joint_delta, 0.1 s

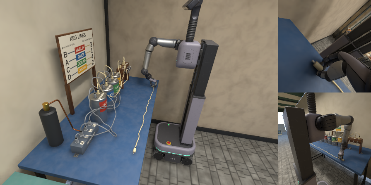R joints 99 2 15 93 -25 -50 -154, 308 -122 13, -3 -9 -100, -100 -8 4, 12, tips 12 25 105, 20 52 105, 5 49 105, -8 34 55. Torso joints 815. Base. Camera 232 1335 726, 13 -87 -48, -98 -18 5

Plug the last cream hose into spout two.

R500500500500500499500499t500500500i500501499m500498500r499500499
